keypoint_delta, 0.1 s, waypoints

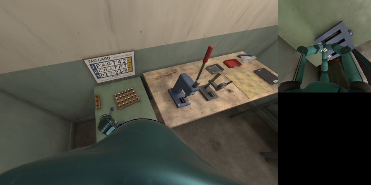R -216 751 177, 4 100 4, 68 0 -74, 11, tips 0 -14 152, 12 7 152, -12 7 152. Base. Camera 844, 0 84 54, 100 0 0

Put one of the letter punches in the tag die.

R498512498509501492493500509t500502499i497498498m504497498
